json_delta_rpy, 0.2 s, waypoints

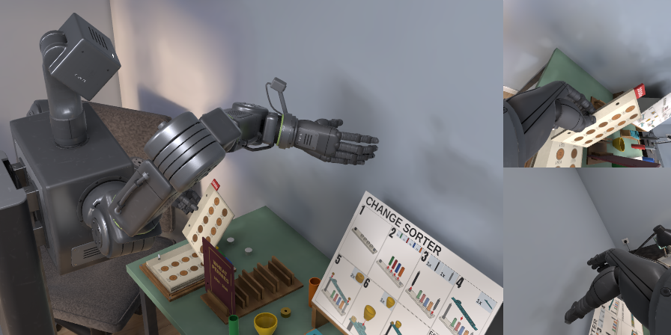R 508 -283 1395, 96 9 -27, 11 -99 5, 81, tips 13 -10 103, 18 89 104, 3 90 105, -11 90 102, -24 88 86. L 419 286 884, 10 -99 -6, -85 -12 51, 0, tips 13 -33 104, 20 -44 105, 5 -45 104, -9 -35 47, -18 -35 43. Base. Camera -261 -1368 2208, 38 74 -56, 89 -46 -2

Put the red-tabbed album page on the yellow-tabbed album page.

{"left": {"position": {"x": -20.1, "y": 2.8, "z": -5.6}, "rotation": {"roll": -1.2, "pitch": 10.6, "yaw": -0.2}, "thumb": {"thumb_x": 3.5, "thumb_y": -17.9, "thumb_z": -7.9}, "index": {"index_x": -2.6, "index_y": 9.7, "index_z": -4.1}, "middle": {"middle_x": -0.7, "middle_y": 7.2, "middle_z": -3.3}, "ring": {"ring_x": -0.2, "ring_y": -0.2, "ring_z": -0.1}, "little": {"little_x": 0.3, "little_y": 0.0, "little_z": -0.2}}, "base": {"forward": -0.1, "left": 0.1, "turn_left": 0.0}}
